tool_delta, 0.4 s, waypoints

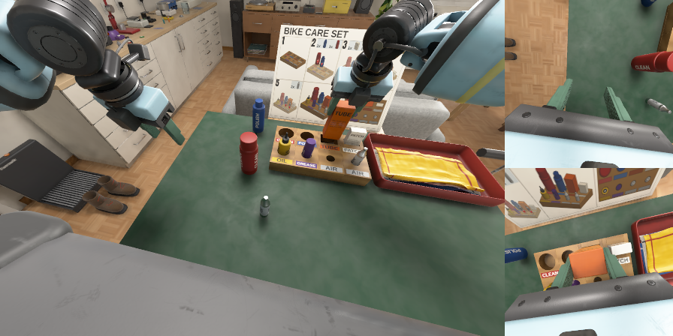R 251 277 418, 7 94 33, 98 0 -21, 50. L -196 257 295, 9 97 24, 94 0 -35, 60. Base. Head 12 52. Camera 416, 0 79 61, 100 0 0

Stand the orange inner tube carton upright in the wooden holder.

R497500508500500500496 L501500500 B501501500
